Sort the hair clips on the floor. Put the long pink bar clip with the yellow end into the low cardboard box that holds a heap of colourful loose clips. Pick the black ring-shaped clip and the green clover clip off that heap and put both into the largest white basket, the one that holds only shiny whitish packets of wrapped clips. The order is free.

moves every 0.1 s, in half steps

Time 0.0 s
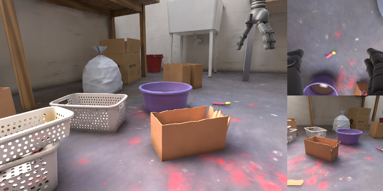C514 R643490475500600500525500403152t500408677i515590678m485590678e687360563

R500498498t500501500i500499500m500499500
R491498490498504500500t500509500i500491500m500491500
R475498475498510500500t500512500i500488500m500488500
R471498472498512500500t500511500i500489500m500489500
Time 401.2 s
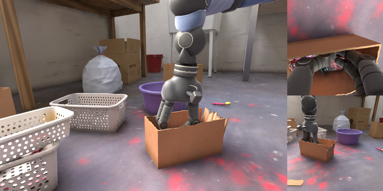C514 R521552360488599503402489486000t500491676i515510677m485510678e591439443

hold
hold
hold
R502494500
R502490500
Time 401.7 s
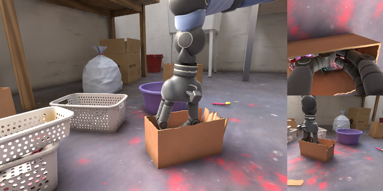C514 R521552361488599503402489486000t500491676i515510677m485510678e591439443

R500486500496500501500
R500486500485506497500
R500488502478510495500
R501492504485506497500
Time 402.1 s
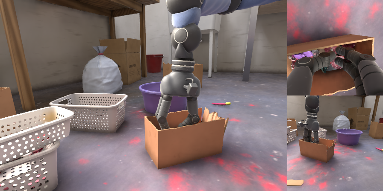C514 R521549361490599493401490492000t500491676i515510677m485510678e592440450

R500496500494502499500
hold
hold
R500496502
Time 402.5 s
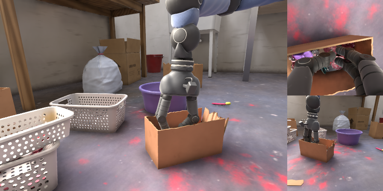C514 R521549360490599492401490492000t500491676i515510677m485510678e592441452

hold
hold
R502496500
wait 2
R500496500498500500500
R498496499491504498500t500499500i500501500
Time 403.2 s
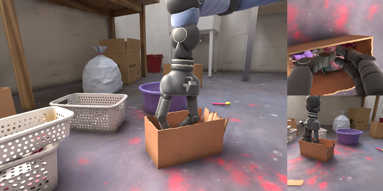C514 R521549361490599491401489492000t500491676i515510677m485510678e592441453

R495494497485510496500t500496500i500503500m500503500
R493494496478514495500t500493501i500505501m500506501
R493494496473514492500t500493501i500505501
R495500497473514492500
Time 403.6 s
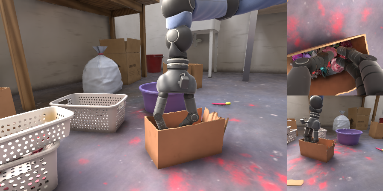C514 R520549359493597477400494503007t500485676i515514678m485514678e595445460

R496502499476514494500m500502500e516528539
R500504498480510495500
R500500498487506497500
hold
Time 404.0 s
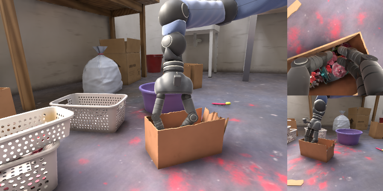C514 R519549358495593464401499511011t500483677i515516678m485516678e597449466

R500498500496500501500
hold
R500496500500500500500
R500496500
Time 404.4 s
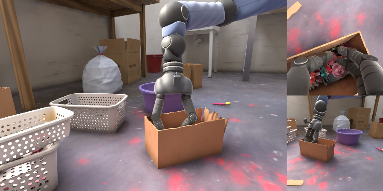C514 R519550358495593463401499511011t500483677i515516678m485516678e598450467

hold
R504498499505496503500
R506498499512492505500
R508496498518488506500
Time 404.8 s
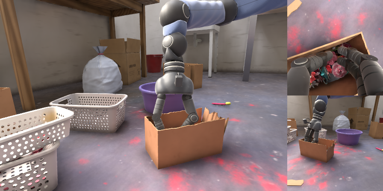C514 R520550358494594466400497508011t500483677i515516678m485516678e597449466

R510498500522486507500
R510498498523484509500
R507502496524484506500
R507502496522486505500
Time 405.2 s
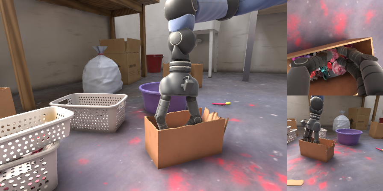C514 R522551358492598482400491495011t500483677i515516678m485516678e594444457

R505498497518488506500
R504500499514492505500
R501500498509494502500
hold
